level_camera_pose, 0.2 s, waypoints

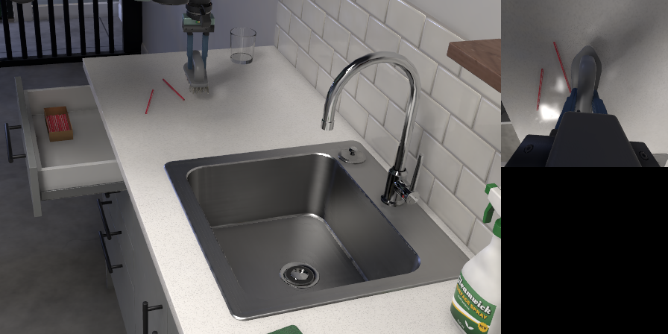R -91 764 1770, 0 100 0, 98 0 18, 25. Camera 1764, 4 52 85, 100 -7 0
R477691693500600500598500518025

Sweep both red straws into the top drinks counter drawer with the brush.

R479692697500600500596500527000
